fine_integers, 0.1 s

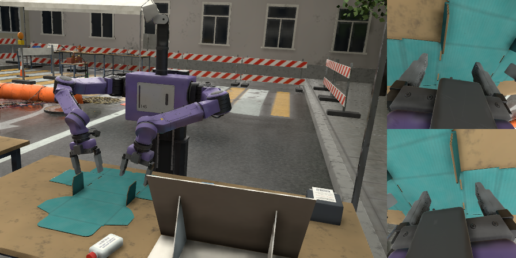R 570 -113 855, 1 23 -97, -1 -97 -23, 94. L 573 87 857, 1 -23 -97, -2 -97 23, 94. Base. Camera 1731 596 1388, -94 -23 -25, -25 97 6
57006,-11342,85525,-29137,226,-91,9400,57301,8695,85668,29109,-213,129,9362,0,0,0

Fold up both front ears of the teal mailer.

50753,-13268,84098,-30327,164,26,9400,51033,10828,84265,30282,-220,43,9400,3,0,-1
